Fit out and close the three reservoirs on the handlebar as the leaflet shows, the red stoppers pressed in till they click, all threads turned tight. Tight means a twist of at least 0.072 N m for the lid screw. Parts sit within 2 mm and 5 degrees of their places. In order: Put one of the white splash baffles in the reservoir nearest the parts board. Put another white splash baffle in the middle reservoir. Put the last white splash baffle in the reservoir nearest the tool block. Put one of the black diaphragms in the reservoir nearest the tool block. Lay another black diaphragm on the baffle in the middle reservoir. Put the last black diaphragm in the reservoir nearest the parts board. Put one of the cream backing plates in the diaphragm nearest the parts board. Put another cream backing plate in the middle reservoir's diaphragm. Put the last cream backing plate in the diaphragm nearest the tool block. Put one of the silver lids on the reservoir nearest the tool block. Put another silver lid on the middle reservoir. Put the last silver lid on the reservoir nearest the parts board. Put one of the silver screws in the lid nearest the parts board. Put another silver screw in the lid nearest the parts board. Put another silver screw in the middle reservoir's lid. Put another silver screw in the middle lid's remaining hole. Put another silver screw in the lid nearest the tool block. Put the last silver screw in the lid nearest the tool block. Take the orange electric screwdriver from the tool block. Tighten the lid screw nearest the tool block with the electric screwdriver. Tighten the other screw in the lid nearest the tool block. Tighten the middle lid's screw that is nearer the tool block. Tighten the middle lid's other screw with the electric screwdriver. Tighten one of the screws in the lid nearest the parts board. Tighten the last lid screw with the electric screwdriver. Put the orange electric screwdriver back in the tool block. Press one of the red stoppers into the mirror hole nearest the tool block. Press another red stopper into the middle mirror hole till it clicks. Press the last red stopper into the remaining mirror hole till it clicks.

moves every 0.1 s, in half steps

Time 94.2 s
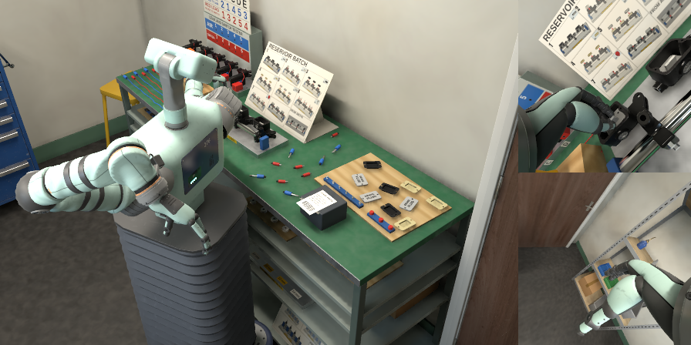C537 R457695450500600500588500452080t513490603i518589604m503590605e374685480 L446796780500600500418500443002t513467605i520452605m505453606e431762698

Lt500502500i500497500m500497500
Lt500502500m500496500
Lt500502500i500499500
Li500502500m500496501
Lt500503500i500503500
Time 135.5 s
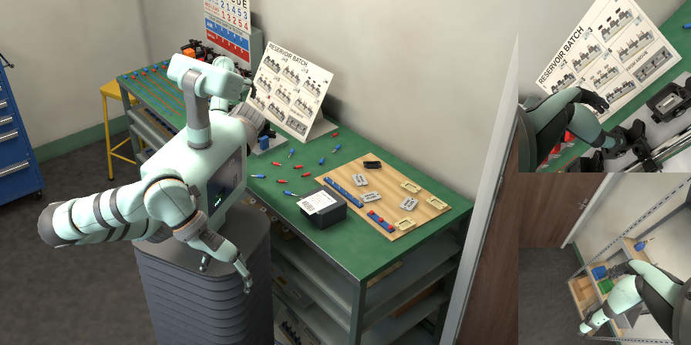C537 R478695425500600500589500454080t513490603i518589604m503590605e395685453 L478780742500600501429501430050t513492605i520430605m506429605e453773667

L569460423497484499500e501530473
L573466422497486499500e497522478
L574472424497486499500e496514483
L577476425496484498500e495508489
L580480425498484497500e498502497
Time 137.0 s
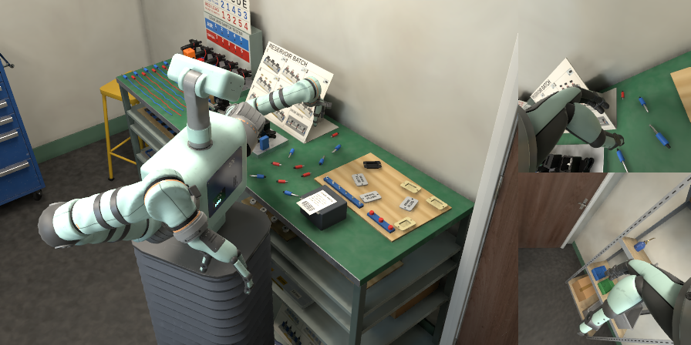C537 R478695425500600500589500454080t513490603i518589604m503590605e395685453 L547776689500600501467500406050t513492605i520430605m506429605e469762679

L595528458499484498500e587444533
L594532461499486498500e599464516
L595536463499486498500e602482502
L593540467499484498500e600496488
L592544468499484498500
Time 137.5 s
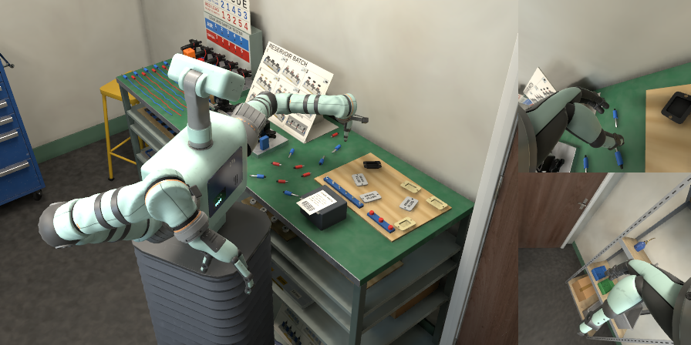C537 R478695425500600500589500454080t513490603i518589604m503590605e395685453 L570786680499600501480500402050t513492605i520430605m506429605e496753683

L589548472498484497500
L586552474498486497500e588526458
L578556477501486497500e575544447
L566560480501486497500e560552443
L540552485499490498500
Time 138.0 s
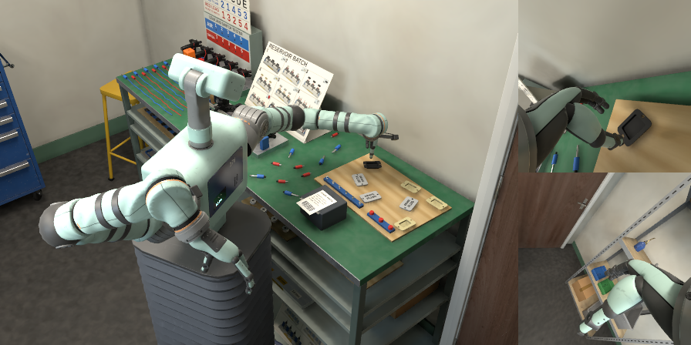C537 R478695425500600500589500454080t513490603i518589604m503590605e395685453 L593803673499600500496500400050t513492605i520430605m506429605e519761670

L519540492499496498500
L505520497
L499502498501500497500
hold
hold
L500498500
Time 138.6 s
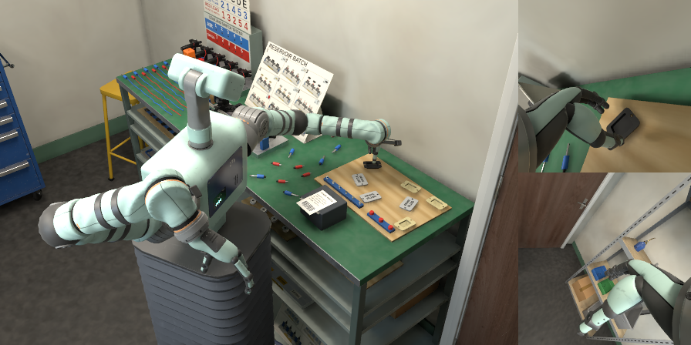C537 R478695425500600500589500454080t513490603i518589604m503590605e395685453 L595807672500600501498501400050t513492605i520430605m506429605e522764667

hold
hold
hold
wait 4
L496496501
L494496502
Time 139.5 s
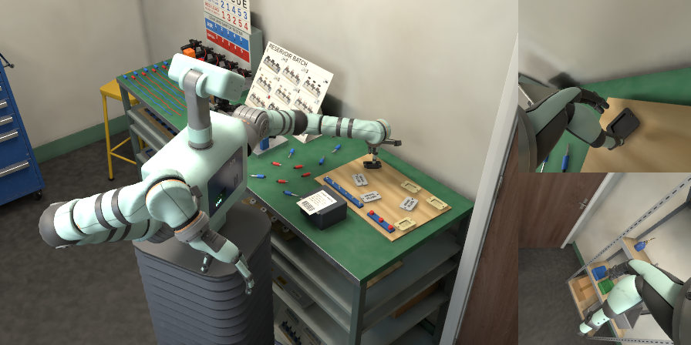C537 R478695425500600500589500454080t513490603i518589604m503590605e395685453 L595807672500600500498500400050t513492605i520430605m506429605e521764667

hold
hold
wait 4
L500516500497498499500
L502532499
L501532497
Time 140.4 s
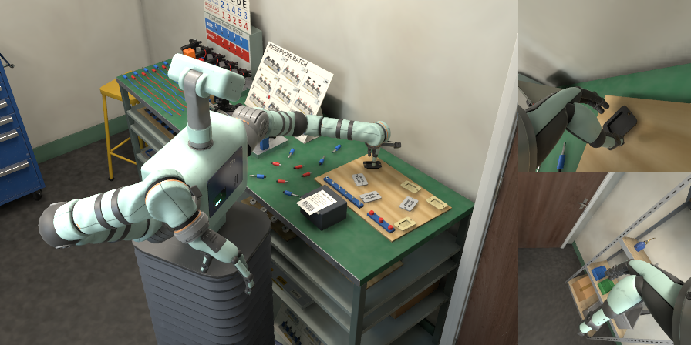C537 R478695425500600500589500454080t513490603i518589604m503590605e395685453 L595811672500600499499499400050t513492605i520430605m506429605e521765666

L499526498
L498516501
L498506501
hold
hold
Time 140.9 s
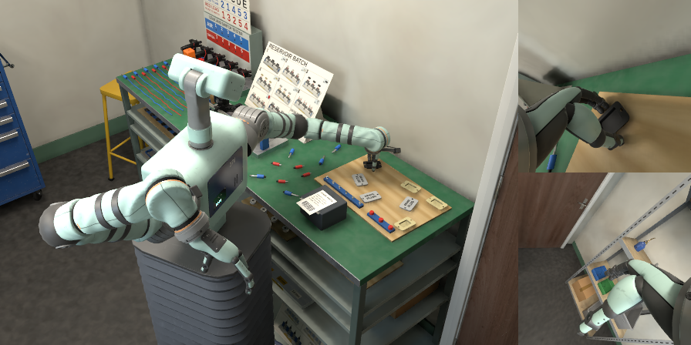C537 R478695425500600500589500454080t513490603i518589604m503590605e395685453 L595816672500600499499499400050t513492605i520430605m506429605e521766665

Lt500498500i500503500m500503500
Lt500496500i500505500m500505500
Lt500496500m500505500
Lt500496500i500503500
Lt500498500m500501500
Lt500498500i500502500m500501500
Lm500502500
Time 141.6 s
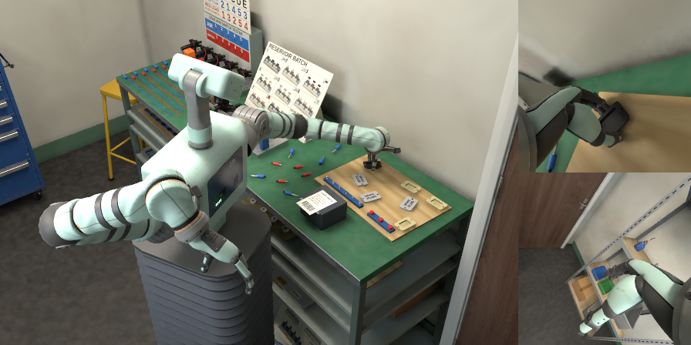C537 R478695425500600500589500454080t513490603i518589604m503590605e395685453 L595816672500600499499499400040t513488605i520435606m506434605e521766665

L499492498t500498500i500502500
L499486498t500497500i500502500
L498474501i500502500m500502500
L498466501
L497462499i500502500
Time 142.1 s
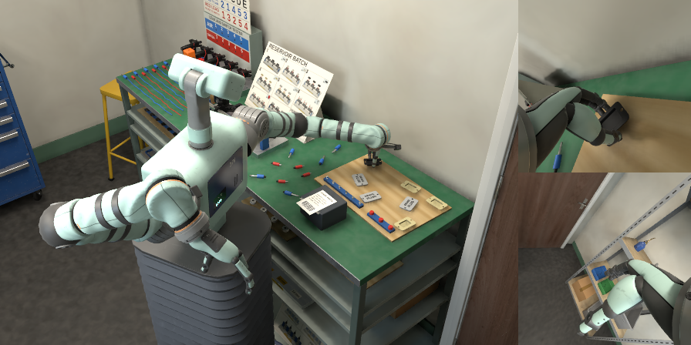C537 R478695425500600500589500454080t513490603i518589604m503590605e395685453 L595812672500600499499499400037t513486605i520437606m506436605e521765666

L497462499
L498470501
L498480501
hold
hold
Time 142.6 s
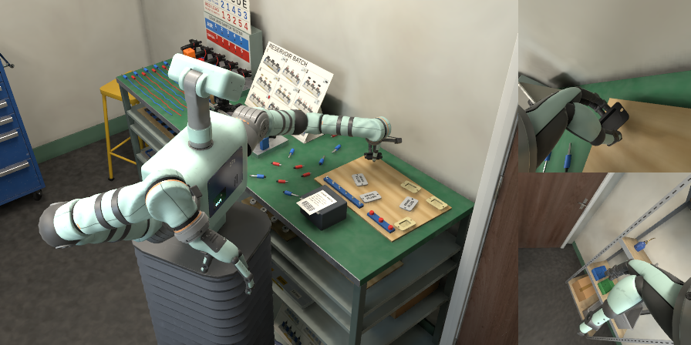C537 R478695425500600500589500454080t513490603i518589604m503590605e395685453 L595805672500600499498499400036t513486605i520438606m506437605e522763667

hold
L496474501500504500500
L489452505500508500500
L473434513500512500500
L455422523500516500500
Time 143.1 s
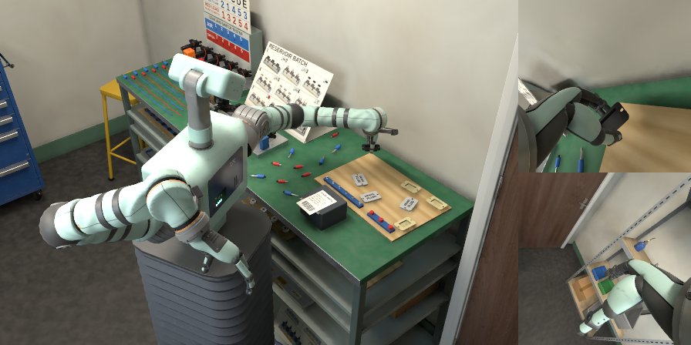C537 R479695425500600500589500454080t513490603i518589604m503590605e395685453 L592797673500600499493499400036t513486605i520438606m506437605e519759671

L439422531501518502500
L428430536501520502500
L421438540500520500500e418490533
L418444543499520503500e412508523
L415452545499518503500e411514514
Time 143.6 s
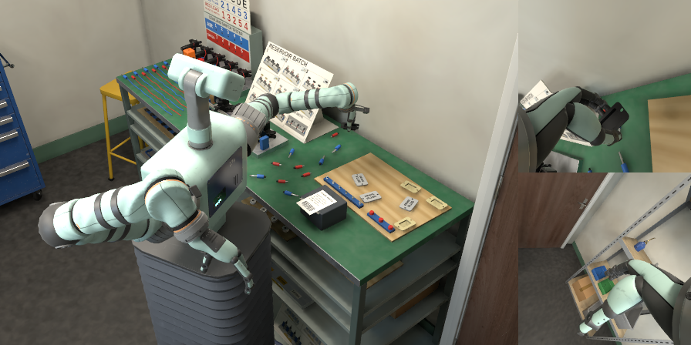C537 R478695425500600500589500454080t513490603i518589604m503590605e395685453 L571777684501600499472499404036t513486605i520438606m506437605e498754682

L411458547501518502500e410520505
L410464548501520502500e411524497
L408468547501520502500e415530487
L407474548501518502500e421536478
L405480549502518503500e426536472
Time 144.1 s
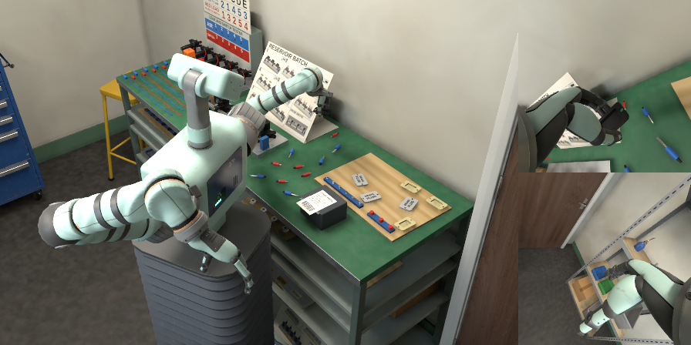C537 R478695425500600500589500454080t513490603i518589604m503590605e395685453 L546769697501600500455500411036t513486605i520438606m506437605e474763679

L405488549501518502500e432538466
L406494550501518502500e438536462
L406500550501520502500e445534460
L405504549501520502500e455530461
L407510548501518502500e463528462
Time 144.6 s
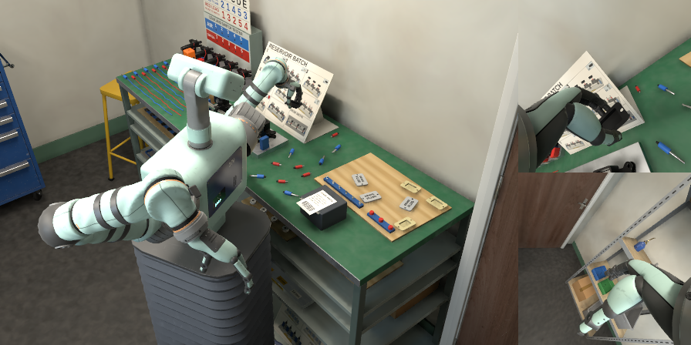C537 R478695425500600500589500454080t513490603i518589604m503590605e395685453 L520769711501600500439500421036t513486605i520438606m506437605e457773669

L408514549501518502500e468522466
L410518548501518502500e473518470
L410524545501518502500e481514474
L416528544501518502500e487512480
L427530539501516502500e491508487
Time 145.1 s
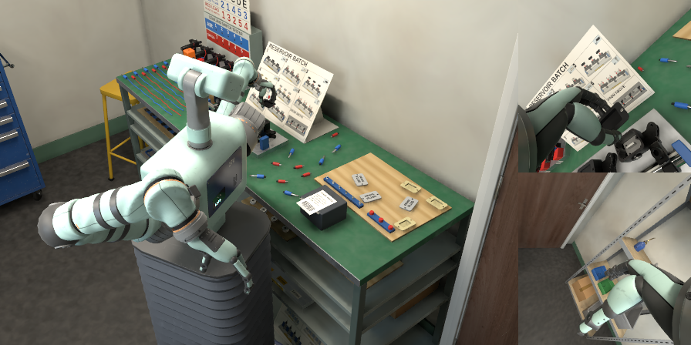C537 R478695425500600500589500454080t513490603i518589604m503590605e395685453 L497774723501600500427501432036t513486605i520438606m506437605e451778661

L450530526501512502500e498508489
L471526514501508502500
L487514506
L498502501
hold
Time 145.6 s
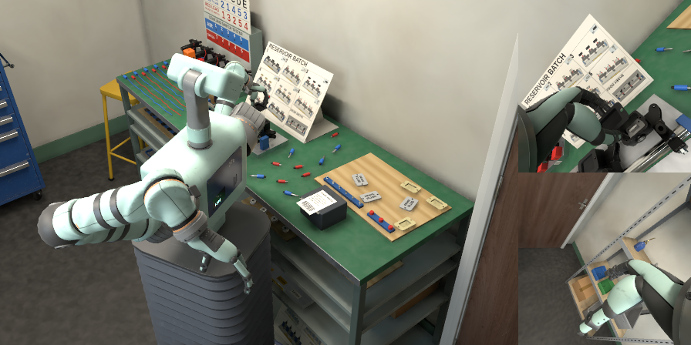C537 R478695425500600500589500454080t513490603i518589604m503590605e395685453 L489780727501600500423501437036t513486605i520438606m506437605e450779659

hold
hold
hold
L504498499
hold
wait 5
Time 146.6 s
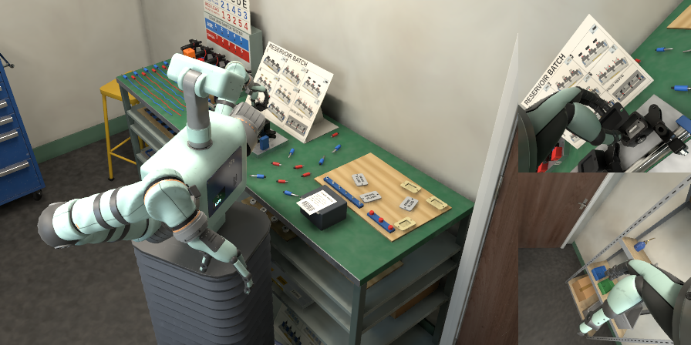C537 R478695425500600500589500454080t513490603i518589604m503590605e395685453 L490780727500600500423501436036t513486605i520438606m506437605e451779659

L505512497498502501500
L507528496
L507538496
L505540497e523528480
L503538498
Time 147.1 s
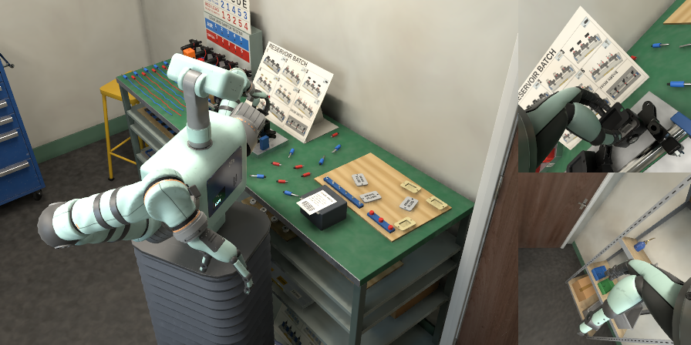C537 R478695425500600500589500454080t513490603i518589604m503590605e395685453 L491788726500600500422500437036t513486605i520438606m506437605e454784656

L502532499
L502522499
L502512499
L500506500
L500504500
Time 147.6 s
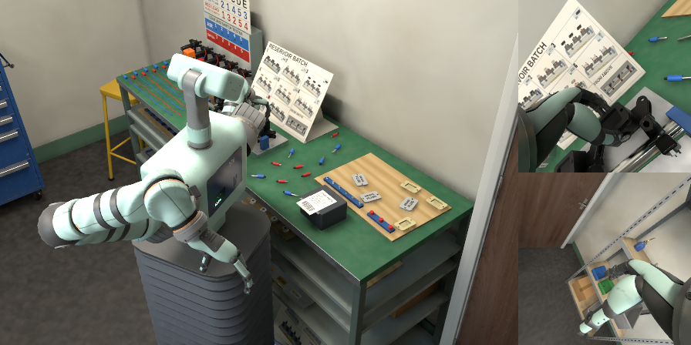C537 R478695425500600500589500454080t513490603i518589604m503590605e395685453 L491794726500600500422500437036t513486605i520438606m506437605e456787653

L502504499t500499500
L502506499t500501500i500499500m500499500
L502506499t500502500i500498500m500498500
L500508500t500501500i500499500m500499500
Lm500499500
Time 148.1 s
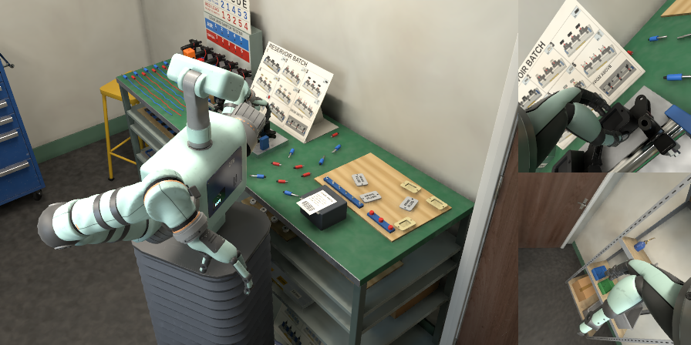C537 R478695425500600500589500454080t513490603i518589604m503590605e395685453 L491796726500600500422500437040t512487605i520435606m506435605e456787652

Lt500504500i500498500m500497500
Lt500506499i500493499m500494500
Lt500506499i500493499
Lt500502500i500496500m500497500
Li499500500
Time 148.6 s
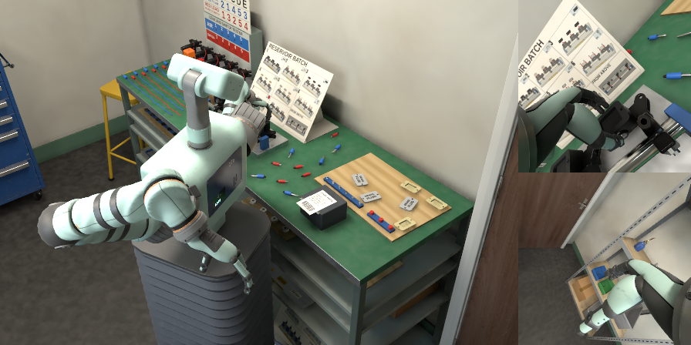C537 R478695425500600500589500454080t513490603i518589604m503590605e395685453 L490796726500600500422500437051t512493605i520429605m506429605e456788652

Lt500499500i500501500
Lt500499500i500501500m500501500
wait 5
L505478497
L512460492e494488513
L531454477e498492511
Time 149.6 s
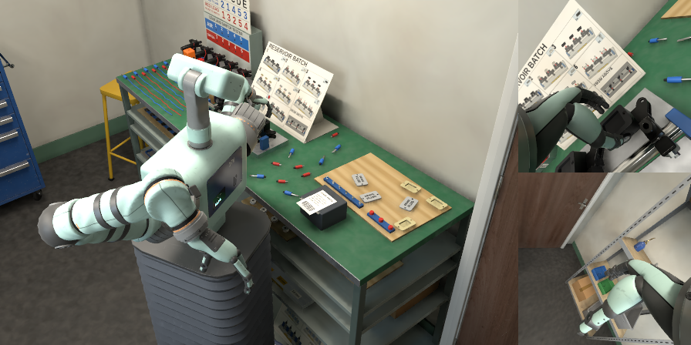C537 R478695425500600500589500454080t513490603i518589604m503590605e395685453 L492792725500600500422500437050t512492605i520430605m506430605e456786654

L553456460500502500500e502496506
L571464448e507500503
L584470439e514504503
L589478436e519506504
L588482434e524504508
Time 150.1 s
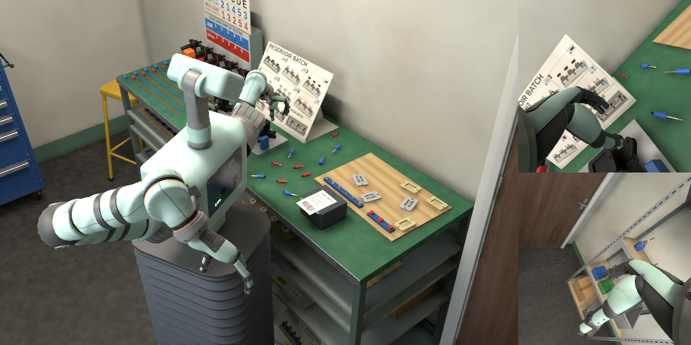C537 R478695425500600500589500454080t513490603i518589604m503590605e395685453 L508784713499600500422500438050t512492605i520430605m506430605e458787655

L588484434e529502512
L591486435499502498500e535500513
L591488435e542500516
L588490434e547500517
L588492434497502499500e553498518
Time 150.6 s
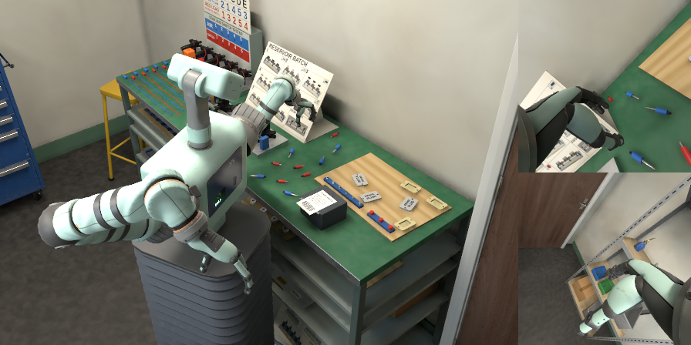C537 R478695425500600500589500454080t513490603i518589604m503590605e395685453 L535780693499600500422500438050t512492605i520430605m506430605e469787658

L588492434e559496516
L588494434499502498500e565498512
L588498434e570498508
L588500434500502500500e575498501
L587500435e578498494
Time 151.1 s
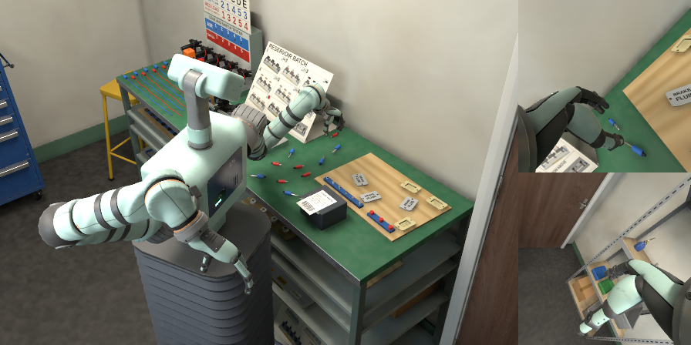C537 R478695425500600500589500454080t513490603i518589604m503590605e395685453 L557780677499600500421499439050t512492605i520430605m506430605e487786661

L587502435499502498500e578498487
L587506435e578500479
L587508435499502498500
L587512435
L587514435
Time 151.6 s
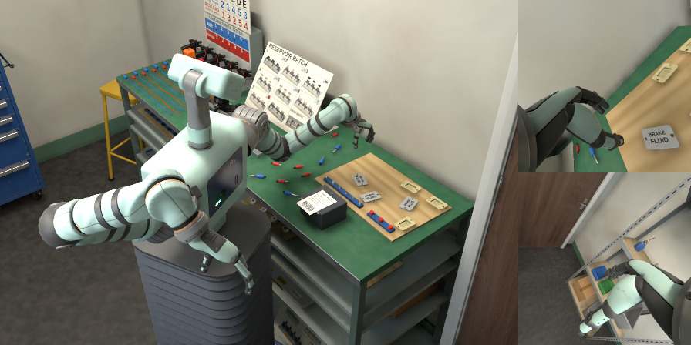C537 R478695425500600500589500454080t513490603i518589604m503590605e395685453 L584783657499600500420499440050t512492605i520430605m506430605e509785656

L585514436499502498500
L583518437
L583520437
L583522437
L585524436
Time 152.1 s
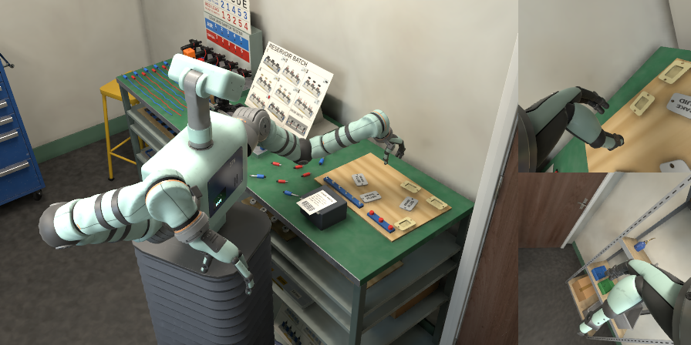C537 R478695425500600500589500454080t513490603i518589604m503590605e395685453 L608788639499600500420499440049t512492605i520430605m506430605e528781646

L583528437499504498500
L582530438
L580532440
L580536440499502496500
L575542443
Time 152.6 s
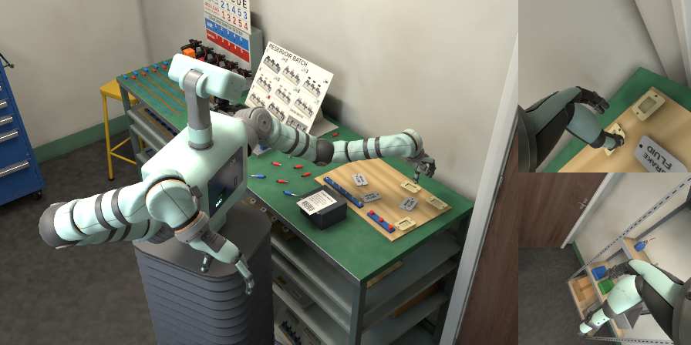C537 R478695424500600500589500454080t513490603i518589604m503590605e395685453 L631798622499600500419499441049t512492605i520430605m506430605e544772632

L565544450
L544540466
L524532482
L507518493
L499506498499502498500
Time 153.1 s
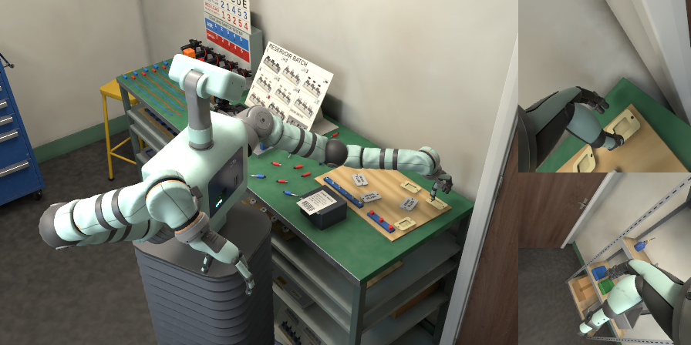C537 R478695424500600500589500454080t513490603i518589604m503590605e395685453 L642807614500600500419500441049t512492605i520430605m506430605e551766621

hold
L498498501
hold
hold
hold
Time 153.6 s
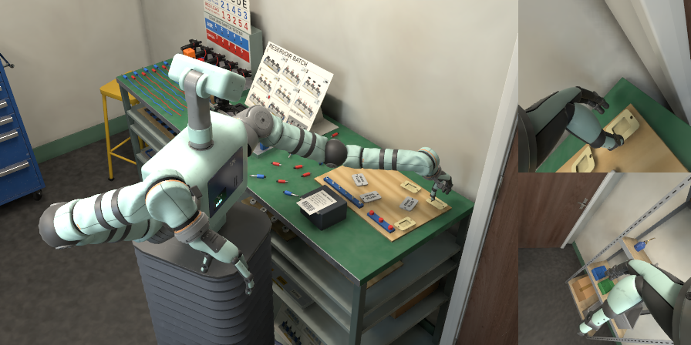C537 R478695424500600500589500454080t513490603i518589604m503590605e395685453 L642808614500600500419500442049t512492605i520430605m506430605e551766621

hold
hold
hold
L497498502
L494498502
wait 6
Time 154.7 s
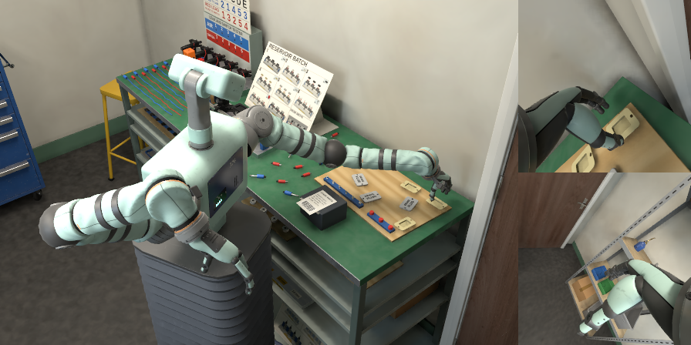C537 R478695424500600500589500454080t513490603i518589604m503590605e395685453 L641808614500600500419500442049t512492605i520430605m506430605e550767622

L498514501
L496532501500498500500
L496534501
L498526501
L498516501
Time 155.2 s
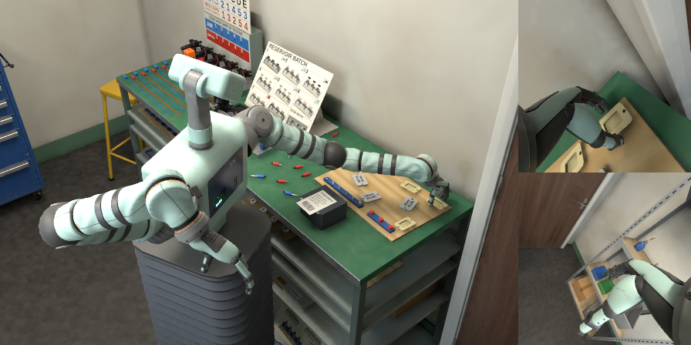C537 R478695424500600500589500454080t513490603i518589604m503590605e395685453 L641815614500600500419500441049t512492605i520430605m506430605e550768621

L497506499
hold
hold
Lt500498500i500503500m500503500
Lt500495500i500505500m500505500
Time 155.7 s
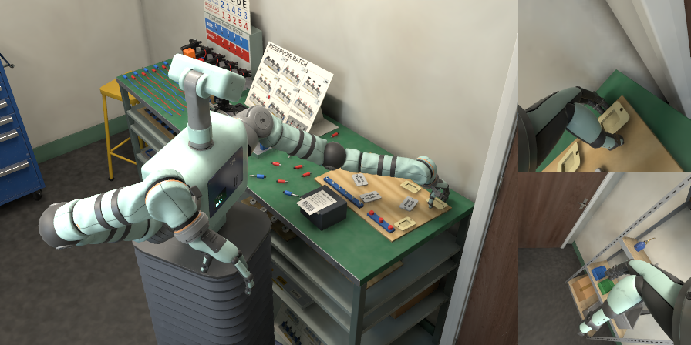C537 R478695424500600500589500454080t513490603i518589604m503590605e395685453 L641816614500600500419500441047t512491605i520431605m506431605e550768620

Li500505500
Lt500496500
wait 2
Lt500497500i500501500m500501500
L499494503
L499486503
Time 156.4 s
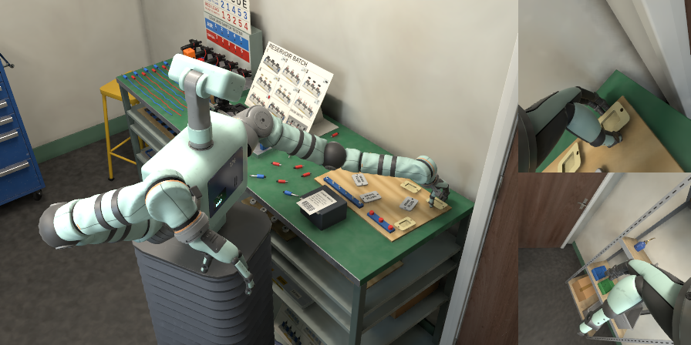C537 R478695424500600500589500454080t513490603i518589604m503590605e395685453 L641815614500600500419500441040t512487605i520435605m506435605e550768620

L498476501i500502500m500502500
L497468499e502492511
L498462501
L497462502
L498470501
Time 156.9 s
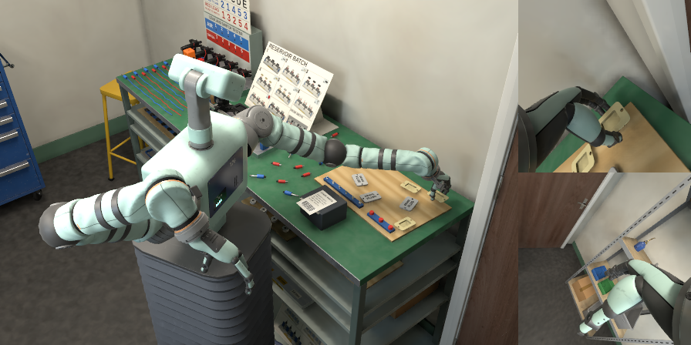C537 R478695424500600500589500454080t513490603i518589604m503590605e395685453 L641807614500600500419500441040t512488605i520435605m506435605e550766623

L498480501
L498488501
hold
hold
hold
L488480508
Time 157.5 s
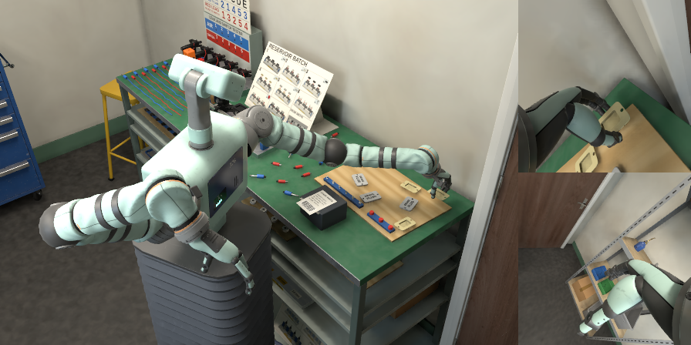C537 R478695424500600500589500454080t513490603i518589604m503590605e395685453 L641805614500600500419500441040t512488605i520435605m506435605e550766623

L476464518
L455458533
L434456549
L423460558500498500500
L418468562
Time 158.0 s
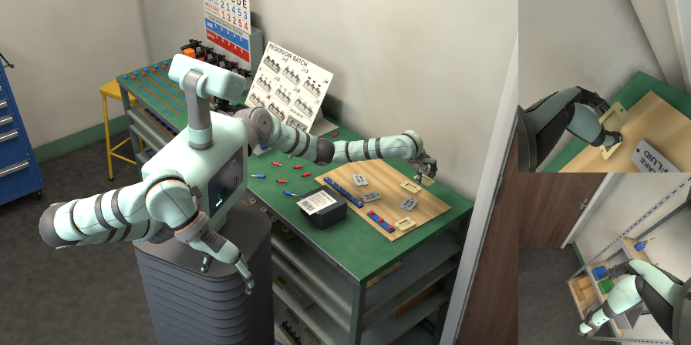C537 R478695425500600500589500454080t513490603i518589604m503590605e395685453 L628795624501600500419501441040t512488605i520435605m506435605e541774635

L417472563e443530552
L417476563e442526550
L417478563499498503500e441524544
L415480564e438522541
L413480565
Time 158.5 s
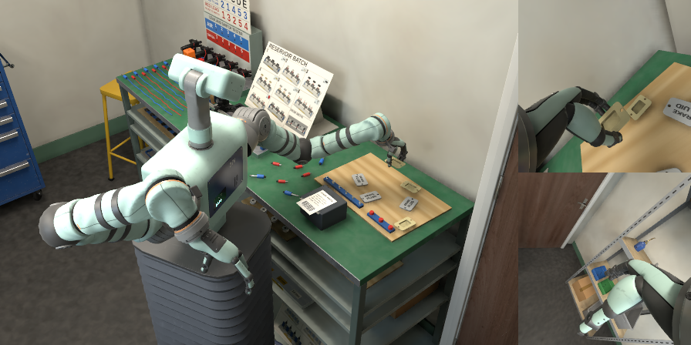C537 R478695424500600500589500454080t513490603i518589604m503590605e395685453 L605789641501600499420501440040t512488605i520435605m506435605e524781648

L412482563
L414484562
L415486564
L415486564499498503500
L413486565
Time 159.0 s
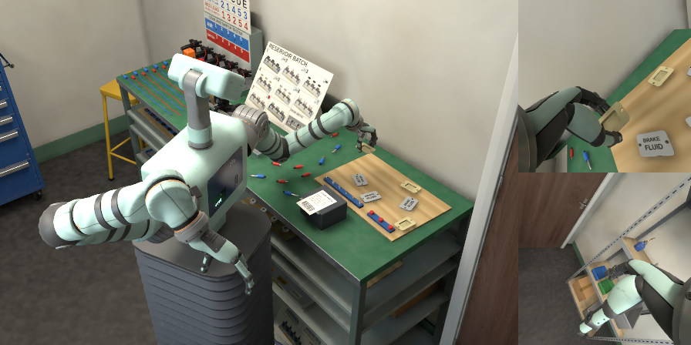C537 R478695425500600500589500454080t513490603i518589604m503590605e395685453 L582785658501600499420500440040t512488605i520435605m506435605e505785657

L413488565501498502500
L415490564
L415490564
L413490565
L415492564
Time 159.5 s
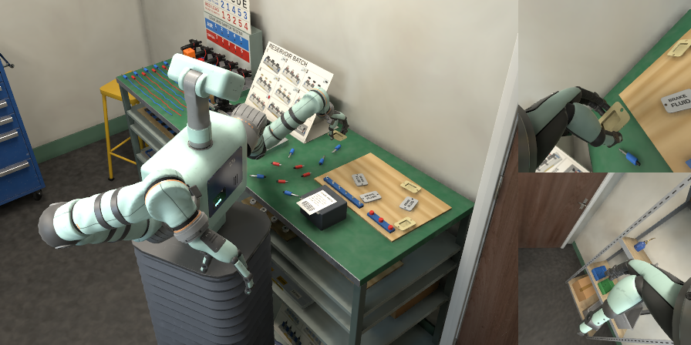C537 R478695425500600500589500454080t513490603i518589604m503590605e395685453 L558782676501600500420501440040t512488605i520435605m506435605e482785663

L415494564501498502500e426496497
L415494564e431498491
L415494564e436496490
L417496563498498501500e442494488
L417496563e445494486
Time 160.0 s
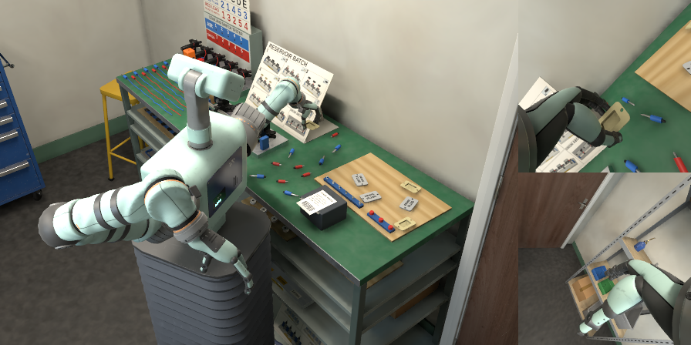C537 R478695425500600500589500454080t513490603i518589604m503590605e395685453 L537781691501600500421500439040t512488605i520435605m506435605e463784660

L417496563501498502500e452492486
L417498563e456492488
L417498563e462492489
L417500563e468490492
L417500563501498502500e472488494
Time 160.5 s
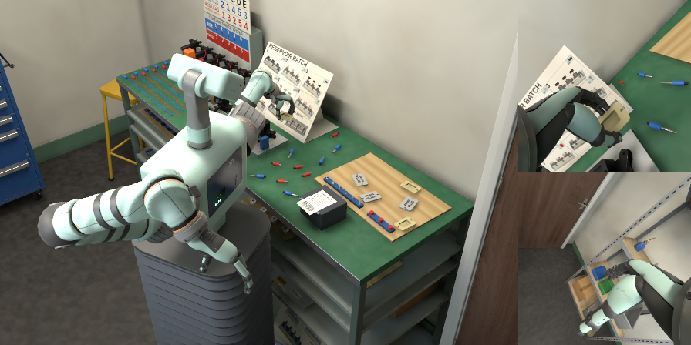C537 R478695425500600500589500454080t513490603i518589604m503590605e395685453 L511781711501600499421500439040t512488605i520435605m506435605e452781657

L418502562e477488498
L425506557t501497500e484490501
L433510552e489492502
L452512537
L471512522501498502500
